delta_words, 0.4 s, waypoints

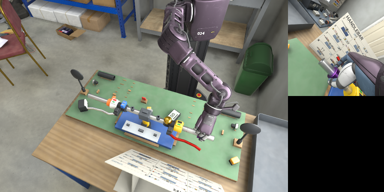R 202 723 330, -14 99 5, -39 -1 -92, 19, tips 13 18 104, 13 60 105, 6 38 53, -9 35 47, -18 35 43. Base. Camera 1725, -4 80 59, 100 5 0

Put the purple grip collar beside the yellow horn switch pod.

R left 58 away 25 tipaway 0 close 15t502522494i502479494m500500500r500500500l501500500 B500500500
